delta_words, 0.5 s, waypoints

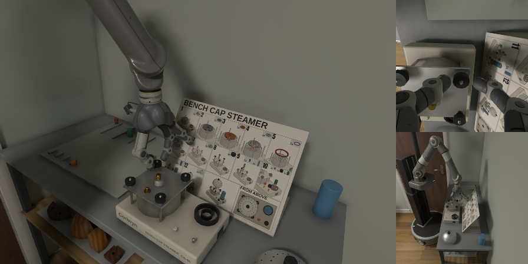R -94 397 593, 8 100 -5, 56 0 83, 34, tips 0 -30 175, 30 123 158, 0 28 178, -30 123 158. Base. Camera 1342, 3 45 89, 100 -7 0

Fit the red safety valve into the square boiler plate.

R up 14 open 1t500500500i500501498m500500500r500501499 B500500500
